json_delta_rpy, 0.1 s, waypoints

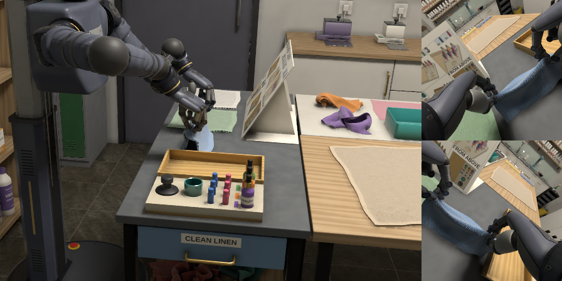R 446 -136 94, -1 7 -100, 100 9 0, 2, tips 18 40 123, 24 58 126, 7 56 125, -10 43 56, -22 41 51. L 449 35 94, 2 -16 -99, -99 14 -5, 0, tips 17 -43 122, 24 -57 124, 6 -59 124, -10 -43 56, -22 -41 51. Base. Camera 656 -1675 689, -9 92 -38, 99 11 4

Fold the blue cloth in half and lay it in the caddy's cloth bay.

{"right": {"position": {"x": 4.1, "y": -0.3, "z": 20.7}, "rotation": {"roll": -0.1, "pitch": 0.1, "yaw": 0.0}, "grip": 0.00, "thumb": {"thumb_x": -0.2, "thumb_y": 16.7, "thumb_z": -6.8}, "index": {"index_x": -2.1, "index_y": -11.8, "index_z": -4.3}, "middle": {"middle_x": -1.3, "middle_y": -8.0, "middle_z": -4.3}, "ring": {"ring_x": -0.2, "ring_y": 0.3, "ring_z": -0.3}, "little": {"little_x": 0.7, "little_y": -0.9, "little_z": 0.8}}, "left": {"position": {"x": 3.7, "y": -0.4, "z": 20.5}, "rotation": {"roll": 0.1, "pitch": 0.1, "yaw": -0.1}, "thumb": {"thumb_x": 0.6, "thumb_y": -12.9, "thumb_z": -5.2}, "index": {"index_x": -1.5, "index_y": 7.7, "index_z": -2.8}, "middle": {"middle_x": -0.5, "middle_y": 8.9, "middle_z": -3.7}, "ring": {"ring_x": -0.2, "ring_y": 0.6, "ring_z": 1.4}, "little": {"little_x": 0.6, "little_y": 0.0, "little_z": 0.8}}}
